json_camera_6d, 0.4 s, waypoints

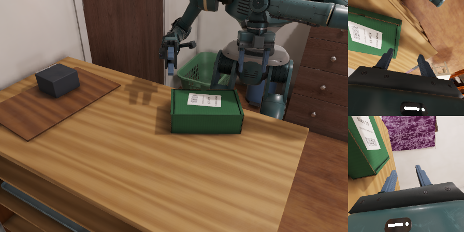R -12 -180 1061, 0 60 -80, 0 -80 -60, 50. L 262 -160 1006, -1 91 42, 100 2 -1, 66. Base. Camera 653, 1 -80 -59
{"right": {"position": [-0.012, -0.180, 1.061], "rotation": [1.000, 0.004, -0.001, 0.002, -0.798, -0.603], "gripper": 0.050}, "left": {"position": [0.262, -0.160, 1.006], "rotation": [0.014, -0.423, 0.906, 1.000, 0.016, -0.008], "gripper": 0.066}, "base": [0.000, 0.000, 0.000]}

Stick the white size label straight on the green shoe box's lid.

{"done": true}
